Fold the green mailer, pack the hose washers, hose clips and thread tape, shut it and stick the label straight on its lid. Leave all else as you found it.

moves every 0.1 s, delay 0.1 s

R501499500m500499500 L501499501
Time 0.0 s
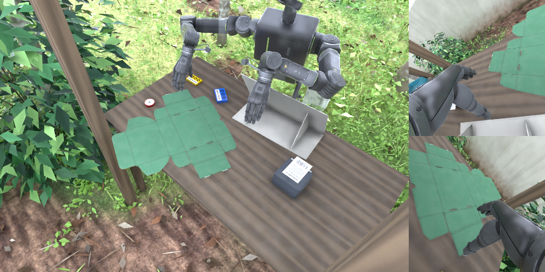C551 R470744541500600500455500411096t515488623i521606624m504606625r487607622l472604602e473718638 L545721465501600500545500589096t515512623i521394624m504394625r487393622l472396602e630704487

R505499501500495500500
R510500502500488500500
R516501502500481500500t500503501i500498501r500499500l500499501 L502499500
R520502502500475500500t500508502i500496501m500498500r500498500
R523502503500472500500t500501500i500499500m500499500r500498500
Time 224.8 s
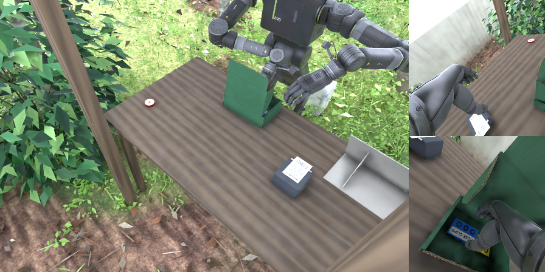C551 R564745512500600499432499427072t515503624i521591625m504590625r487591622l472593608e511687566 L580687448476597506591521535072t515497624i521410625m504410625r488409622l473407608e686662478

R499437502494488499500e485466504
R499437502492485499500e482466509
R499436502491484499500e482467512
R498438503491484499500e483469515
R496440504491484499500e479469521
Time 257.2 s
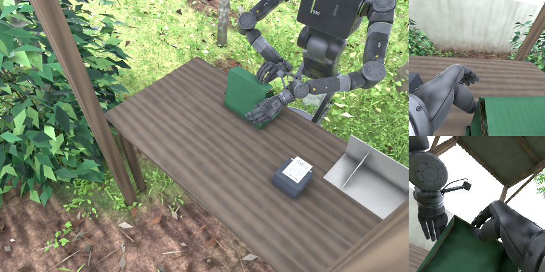C551 R563716507434523429484403484001t515536624i521552626m504553625r488552622l473548609e550695597 L548735478437570532554511583057t515489624i521417625m504417625r488416622l473415609e670696491

hold
R500505501502501498500t500508497i500494498m500496498r500499499 L500499502t500500501
R501507501503501498500t500501500i500499500m500499500r500499500e503507502 L500499503500501500500
R504508500503502498500t500499500i500501500m500501500r500501500l500501500e505509501 L501499504
R505507500503502498500 L501498504500502500500
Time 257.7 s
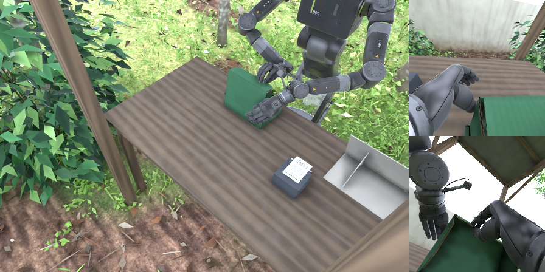C551 R563718507433524429483403483005t515535625i521554627m504555626r487553623l473548609e550696597 L548735478437570533555510583057t515489625i521417625m504417625r488416622l473415609e670696491

R507506499503502498500t500500499i500501500m500499499r500500499l500502500 L502498505500502500500
R508506499503502498500t501503499m500498499r500499500l499500500e507510499 L502498505499502500500t501501499
R508506501504502498500t501500499i500504499m500503499r500504500l500504500 L502499505
R508505502504501497500t501502499i500505499l499505500 L503499506500501500500
R509505504505501495500t501496499i500512497m501508499r501509499l499515501 L504499507t502502500
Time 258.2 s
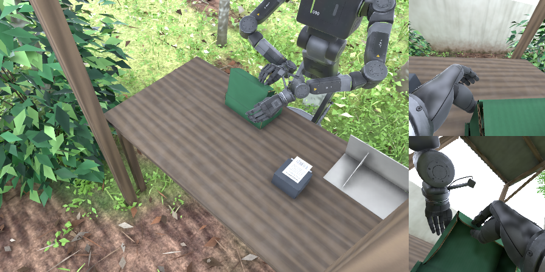C551 R566720508431529433480404479012t514531624i521557627m504559625r487555622l473551609e553700597 L549735480438571535558510581056t514488624i521417625m504417625r488416622l473415609e671695491

R509505507506500494500t501498500i500509497m501504500r500506500l500510500e501508506 L505498507t502502500
R509504509506500495500t501493500i500513497m501507500r500508500l501511500 L506498507t502503500
R509505510506500495500t500495500i500505500m500506499r500507500l500508499 L506499508
R509506510505500495500t500494500i500503502m500508499r500508500l500508500e503510508 L507499508
R509508511505500495500m500505499l500507500e505515512 L507500508
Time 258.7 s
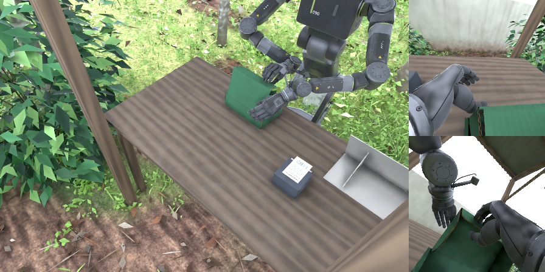C551 R571723512434540436471409471031t515525624i521571624m505571625r488567622l472568609e553703599 L552735483439570536558510581057t516489624i521417625m504417625r488416622l473415609e674696490

R510511512505500496500t500499500r500503500e506515511 L508501509
R511512512504500496500i500498500m499500500e507516510 L508502509t500501500
R511514512504501496500i500496500m499497501e508518512 L508502509
R510516512505501496500m500496501e508516511 L508503509t499502500
R510518512505500496500i500495500m500495501 L508504509
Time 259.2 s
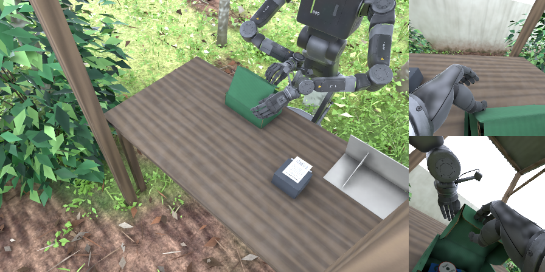C551 R577728518437549440465413466036t515523624i521573626m504574625r488572622l472573609e556711605 L556736487438570536558510581057t516489624i521417625m504417625r488416622l473415609e678699491

R509519512505500495500r500499500e508514511 L507505508
R508521511506500495500i500496499m500496500e510517514 L507505508t499501500
R507521509507500494500e509515513 L506505507
R506521508507500494500e507510508 L506506507
R504520506506500494500i501500500e505506505 L505506506
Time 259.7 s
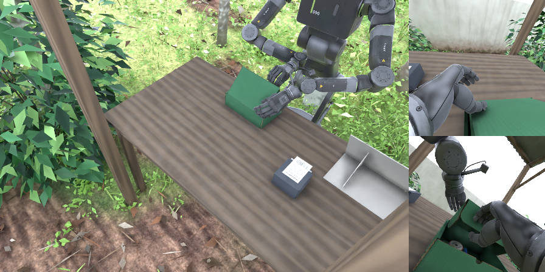C551 R583738523442560444457420458031t515523624i521568625m504570625r488571622l472573609e560718611 L560739491438570535558510581058t515490624i521417625m504417625r488416622l473415609e682702492

R503518504505501495500i500501500 L504505505t499501500
R501515503505501496500i500502500 L503504504
R500509502i500503501m500501501 Lt499501500
Rm500502501
Ri500503501 L500500501
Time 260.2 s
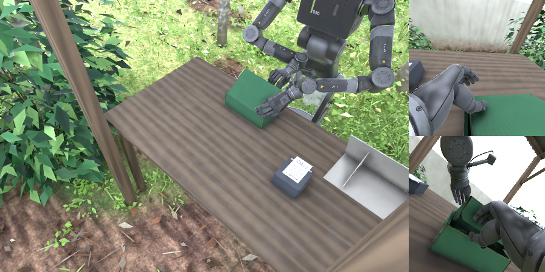C551 R585745525446567449452426453031t515523624i521569625m504569625r488571622l472573609e563721613 L561741492438570535558510581057t515489624i521417625m504417625r488416622l473415609e684704493

R498501500i500503500m500502500
Ri500503500
R499503500501500499500i500503500 L501501502t498502500
R500504500501501499500m499502500 L502501502499501500500t498503500
R501505499501501499500i500503501 L503502503
R501506499502501498500 L503502503499501500500t497504500
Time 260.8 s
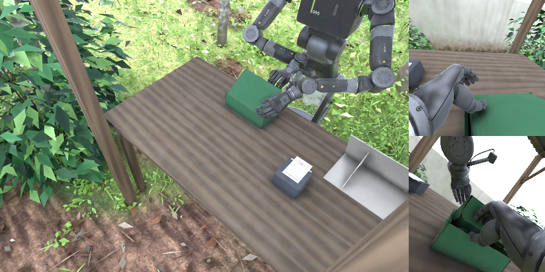C551 R585746525447568449451427453032t515523624i521570625m504570625r488571622l472573609e563721613 L562741493439570536559510580055t516487624i521417625m504417625r488416622l473415609e684704493

R501508499502501498500i500503501 L504503504498501500500
R501509499502501498500 L504503504497501501500t496506500
R501509500m501502501 L504504504496501502500t496507500
R501509500 L504506504496500502500t495509500
R501507501501500499500 L504507505495500502500
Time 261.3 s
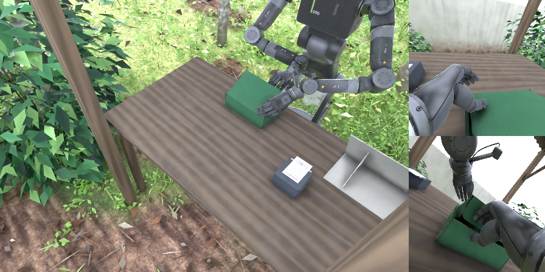C551 R586750525448570451449429452033t515523624i521572626m503570625r488571622l472573609e565723613 L563742494438571533559515579053t517485625i521417625m504417625r488416622l473415609e686706494

R501505501m501503501 L503507505494500502500t493510499
R500503501 L503508505493500501500t492512499
R500503501i500501500m500504501 L503509505493499501500t492513499
R500502501m500506501 L503509504494499501500t491514499
R500502500i500500499 L503509504495500500500t490515499
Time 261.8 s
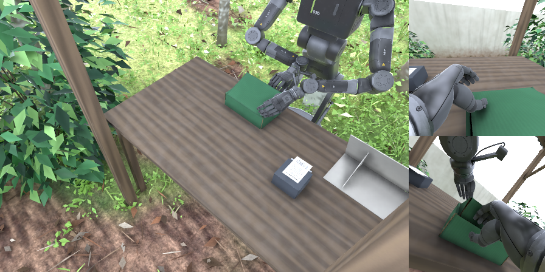C551 R587753526449571452448430452032t515523624i521572626m504568625r488571622l472573609e566724614 L565744495435571526558525578052t519484624i521417625m504417625r488416622l473415609e689711498

Re498498497 Lt489516499
Rm500508502 L501507502t488517499
Ri500500501m500509502 Lt487518499
Rm500510502 Lt487518499
R498498499i500499500m500511502 L502507501499500499500t486519499
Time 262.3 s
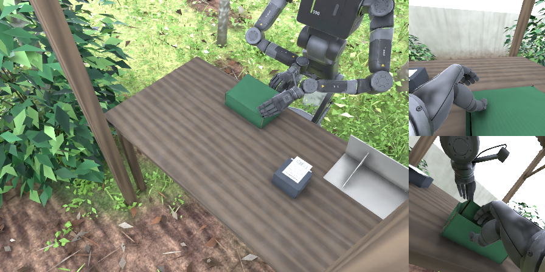C551 R588753526449571452448429452031t515523624i521571625m504567624r488571622l472573609e566724613 L565744496434571524558528577053t518485624i521417625m504417625r488416622l473415609e689713499

R502496503 L503508502498500499500t486519498
R506494507m499512502 L504509504497500499500
R511492511e505506507 L505509505496500499500t486518497
R515490515m499500500e511511512 L505504504495499500500t492509498
R518486517m500494499e516515517 L505503504494499500500t497502499
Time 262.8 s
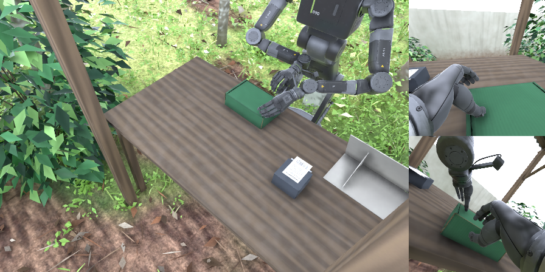C551 R591751530449571452448430452036t515523624i521570625m504579626r488571622l472573609e567725614 L566747496435573521558530576068t508500623i521417625m504417625r488416622l473415609e690715501

R518483517m501493499e518516519 L505504505494499500500t499499499
R516482515e518515518 L505506505495499500500t499498499
R512484513e516512515 L504506505495499500500t500498499
R508488508m500499500e513509511 L503507505494499500500t500498500
R504494504e509505507 L502507504494498500500t499500500
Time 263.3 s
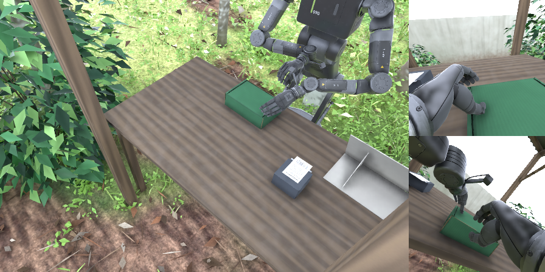C551 R599743537449571452448430452033t515523624i521570625m504571625r488571622l472573609e576733623 L568748498434574513556537574059t512491622i521417625m504417625r488416622l473415609e692718504

Re505503504 L501508504495498499500t499501500
L500508503495499499500t499503500
hold
Lt498505501
hold
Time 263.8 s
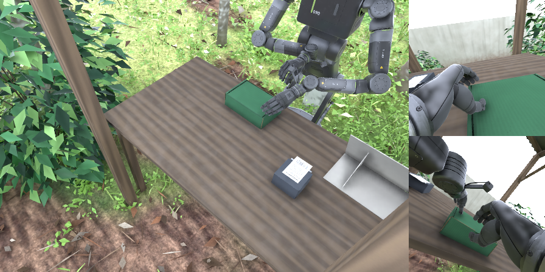C551 R600742538448571452448429452033t515523624i521570625m504571625r488571622l472573609e578734625 L570749500435575507556541572052t515484622i521417625m504417625r488416622l473415609e693721506

hold
Lt497508502
R498499500 Lt497509502
R496499501t500499501i500501501m500501500r500501500l500501500 L498504500t497510502e499501502
R486496503502497498500 L498493500e499496496
R473493506505494496500t500498500i500502500m500502500r500502500l500502500 L500480499t497511501e501490490
R460489510506492494500r500502500 L508469495498502498500t498508500
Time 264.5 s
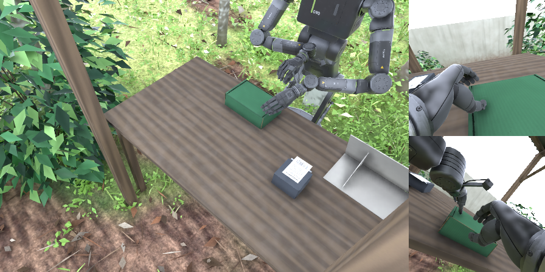C551 R597741539451573452448431449035t515522625i521571626m504572626r488572622l472574609e576733626 L570747499435576507556541572058t514490624i521417625m504417625r488416622l473415609e693720505

R454487512507490493500 L519465491497504495500t501501500r500501500l500501500
R452486513508489492500t500498500i500502500m500502500r500502500l500502500e449461536 L532471485496507492500t502493500i500502500m500501500
R451485513508489492500t500497500i500503500m500502500r500503500l500503500e450453537 L542478480495509489500t502497500i500501500
R451485514508490492500m500502500e455447540 L547483476494510488500t501498500i500501500
R451486514508489492500t500498500i500502500m500502500l500502500e463443541 L548484476494511488500t501494500i500504500m500503500r500501500l500501500
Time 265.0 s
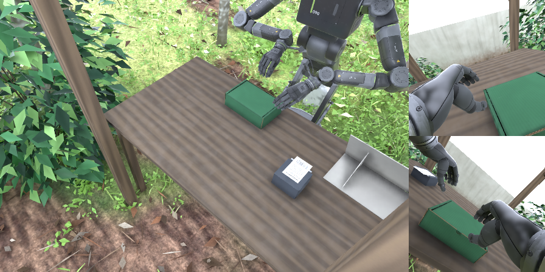C551 R574735545470584456451446431040t515519624i521575625m504575626r488575622l472578610e553717643 L585734492446584508568538563057t515490624i521419625m504418625r488417622l473416609e703704493

R452487513508489492500t500498500i500502500m500502500r500502500l500502500e471442540 L547484477495511488500t500497500i500501500m500501500
R451487513508489492500t500498500i500502500m500502500e478441538 L548484476495510487500t500493500i500503500m500502500r500501500
R452486513508490492500t500498500i500502500m500502500r500502500l500502500e486446534 L547484477495510488500t500501500i500499500m499500500
R451486513508490491500t500498500i500502500m500502500r500502500l500502500 L545485478495510488500t500501500r500501500
R453487512508490492500t500498500i500502500m500502500r500502500l500502500 L539487481496509490500
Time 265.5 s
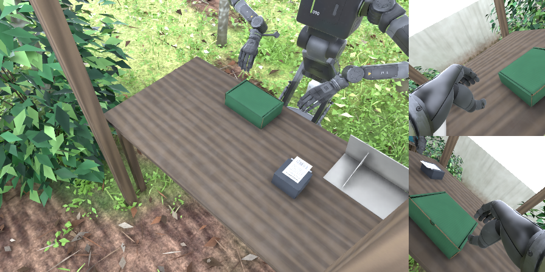C551 R552730551487592464459462417046t515517624i521577625m504577626r488578622l472580610e539688663 L607727480464593507583528548049t515484624i521421625m504420625r488418622l473417609e723678487

R457488511507490492500t500499500i500501500m500501500r500501500l500500499 L530490486497507492500
R461489510506492493500t500498500i500502500m500502500r500502500l500502500e498473507 L519494491498504495500m501500500
R465490508505493494500e498480503 L508497495
R478493505504495496500l500501500e498488500
R491497503
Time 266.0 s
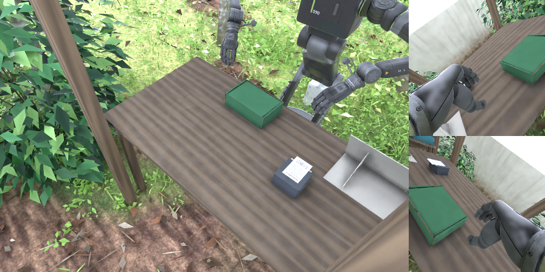C551 R529724557505597475469478407051t515514624i521580625m504580626r488581622l472583609e537671669 L621723473476597505590520538052t515486624i521420625m504420625r488419622l473417609e731669489

hold
hold
hold
hold
L493489507
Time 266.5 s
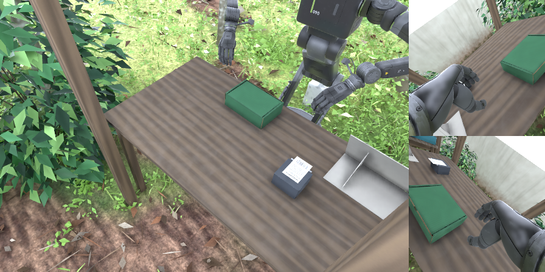C551 R528723558507597476470479407052t515514624i521580625m504580626r488581622l472583609e537670669 L621723473476597505590520538052t515486624i521420625m504420625r488419622l473417609e731669489

L486478514
L479468520499501500500
L475464523
L473461524
L473460525
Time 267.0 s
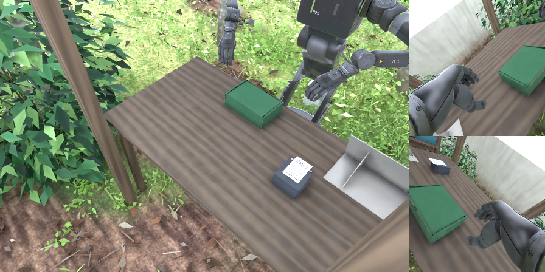C551 R528723558507597477470479407052t515514624i521580625m504580626r488581622l472583609e537670669 L612710482476597505590520538052t515486624i521420625m504420625r488419622l473417609e726668486

L474460525e468489489
L474461524500501500500e468486489
Re500501500 L478466521
L483473518
L490481510
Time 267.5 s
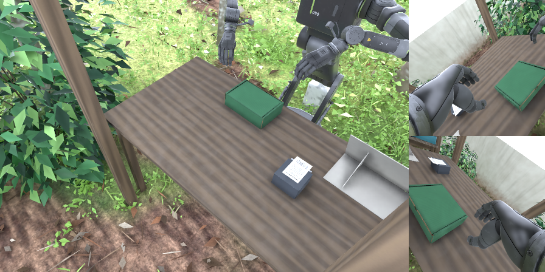C551 R528723558507597477470480407052t515514624i521580625m504580626r488581622l472583609e537671669 L599691494477597505591520537052t515486624i521420625m504420625r488419622l473417609e710663481

hold
hold
hold
hold
hold
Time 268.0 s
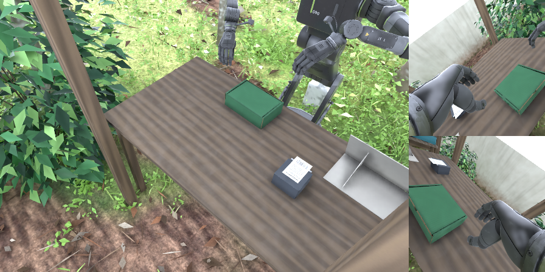C551 R528723558507597477470480407052t515514624i521580625m504580626r488581622l472583609e537670669 L597689495476597505591520537052t515486624i521420625m504420625r488419622l473417609e706660480

L502500500
hold
R501499500
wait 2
B502503501
B507511504
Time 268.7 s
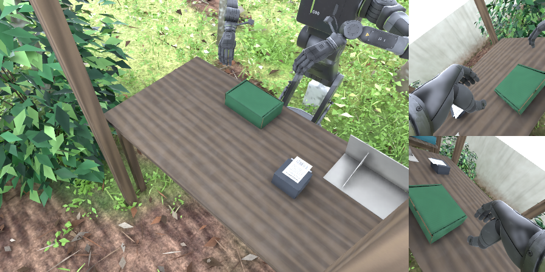C551 R528723558507597476470479407052t515514624i521580625m504580626r488581622l472583609e537670669 L597689495476597505591520537052t515486624i521420625m504420625r488419622l473417609e706660480

B514522508
B520534512
B526544515
B530550517
B533554518
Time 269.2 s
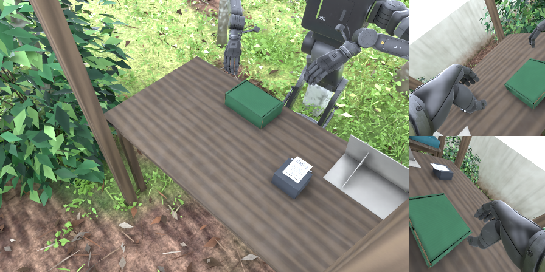C551 R536723536508597477474479406052t515514624i521580625m504580626r488581622l472583609e539670650 L607689475476597504589520540052t515486624i521420625m504420625r488419622l473417609e716661468

B534555519
B532552518
B528548517
B524541514
B518530510
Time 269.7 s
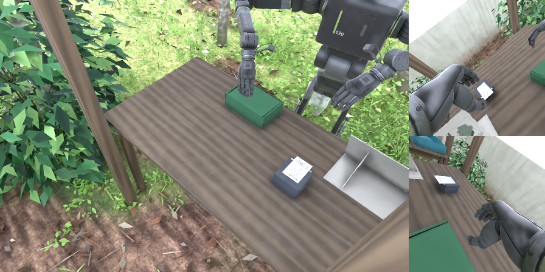C551 R549724497509597478480480404052t515514624i521580625m504580626r488581622l472583609e545670612 L624689442476597503587520546052t515486624i521420625m504420625r488419622l473417609e732660441

B511518506
hold
hold
hold
hold
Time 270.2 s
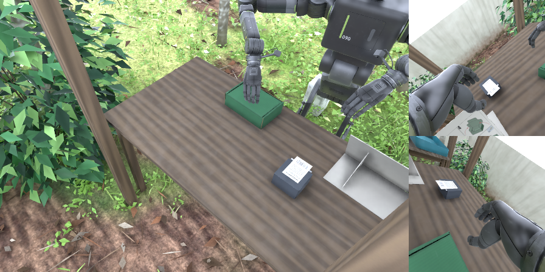C551 R553723489509597478481480404052t515514624i521580625m504580626r488581622l472583609e548670601 L629689435476597502586520547052t515486624i521420625m504420625r488419622l473417609e738660433

hold
hold
hold
hold
hold
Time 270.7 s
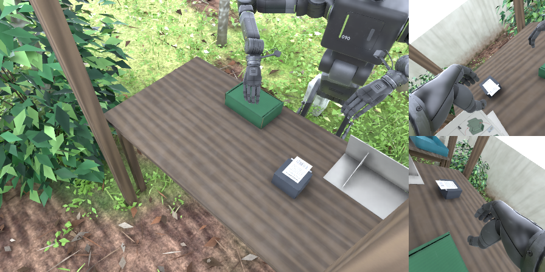C551 R553723489509597478481480404052t515514624i521580625m504580626r488581622l472583609e548670600 L629689434476597502586520547052t515486624i521420625m504420625r488419622l473417609e739660433

hold
R511505490496503503500t500501500i500499500m500499500r500499500l500499500
R523511479492505505500t500503500i500497500m500497500r500497500l500497500
R533515471489506506500t500504500i500498500m500499500e503538479
R535516468487507507500t501509499i500496499m500498499
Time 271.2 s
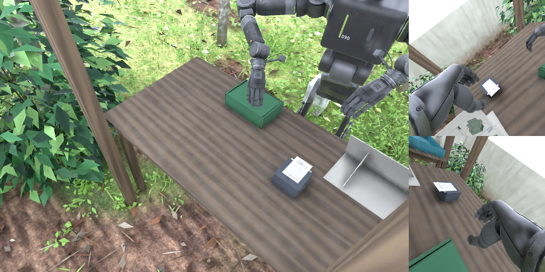C551 R558727483504595471478472407048t515515624i521579625m504579626r488579622l472581609e548673598 L628689435476597502586520547052t515486624i521420625m504420625r488419622l473417609e738660433

R538518466485508508500t501500500i500499500m500499500r500498500l500498500
R541519462483509509500t500504500i500497500m500497500
R543520460483510510500t499500500i500499500m500498500r500498500l500498500
R544521459483510510500t500502500i500499500m500499500r500497500l500498500e544569460
R544522459483510510500t500509499i500495500m500497500r500496500l500496500e552563460
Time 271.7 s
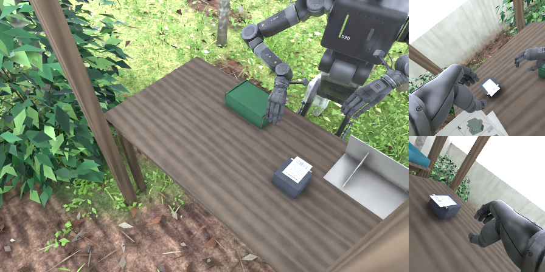C551 R577736463484583447471445422040t515521624i521575625m504576625r488576622l472578609e557704582 L628689435476597502586520547052t515486624i521420625m504420625r488419622l473417609e738660433

R544523458483510510500t500501500i500496500m500496500l500497500e560556460
R544523459483510510500t500505500m500497500r500496500l500496500e565546460
R544523459483510510500t500498501m500498500l500498500e565534457
R541521463484509509500t500499500r500497500l500497500e558521456
R535517468487507508500t500506499i500496500m500497500
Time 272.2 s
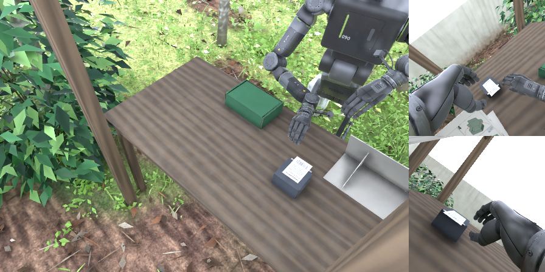C551 R598748440461561431470421447032t515525624i521571625m504572625r488571622l472573609e587730561 L629689434476597502586520547052t515486624i521420625m504420625r488419622l473417609e738660433

R524511478491505506500t500499500i500500501m499500500l500499500
R511504490495502503500t500505500i500498500m500498500
Rt500497501
hold
hold
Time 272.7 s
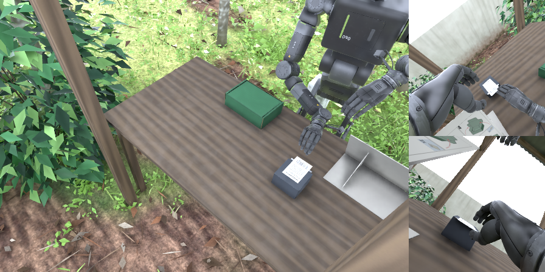C551 R606751432453550427473413458028t515527624i521569625m504570625r488569622l472571609e602733548 L629689434476597502586520547052t515486624i521420625m504420625r488419622l473417609e738660433

Rt500499500
R500500499
R496503494
R492506489
R489507487
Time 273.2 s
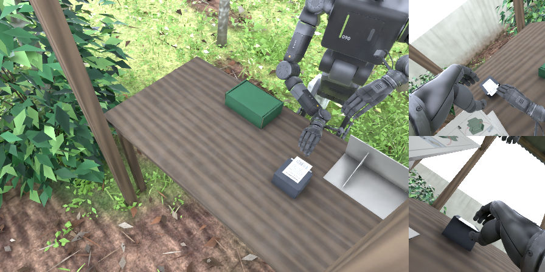C551 R605752431454550427473413458029t515525625i521569625m504569625r488569622l472571609e602732547 L629689434476597502586520547052t515486624i521420625m504420625r488419622l473417609e738660433

R489505486
R491501487
R492499489
R494499492
R495499494
